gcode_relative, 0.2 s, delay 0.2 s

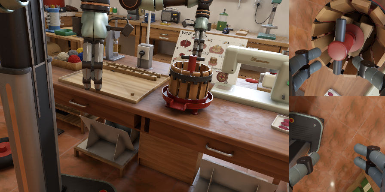R 246 -267 279, 0 -10 -100, 29 -95 9, 54, tips 0 -36 145, 12 35 147, -12 35 147. L 515 264 250, -1 -33 -94, 3 94 -33, 48, tips 0 33 146, 12 -32 147, -12 -32 147. Base. Camera 425 -750 470, -11 91 -41, 99 15 8

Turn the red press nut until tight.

T1 G91 G1 X0.3 Y-0.3 Z-0.2 A0.0 B0.0 C0.0 S54.2
T2 G91 G1 X7.8 Y-31.0 Z-0.2 A0.2 B-0.2 C1.3 S60.2
